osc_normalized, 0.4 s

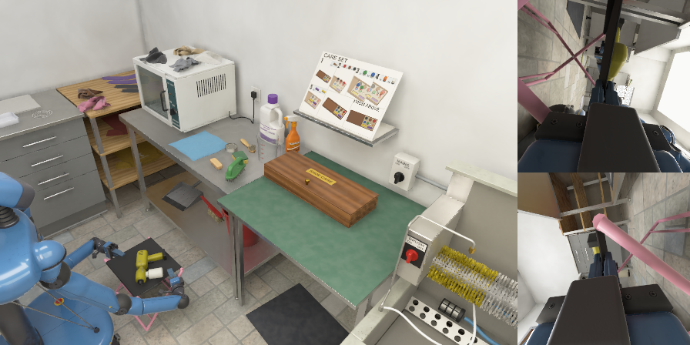R 602 -140 320, 30 95 0, 0 0 -100, 7. L 471 162 322, 32 -95 0, 0 0 100, 7. Base. Camera -52 -1510 1949, 59 59 -56, 71 -70 0

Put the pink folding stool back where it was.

[0.000, 0.000, 0.000, 0.000, 0.000, 0.000, 1.00, 0.000, 0.000, 0.000, 0.000, 0.000, 0.000, 0.99, 0.000, -0.551, 0.000]
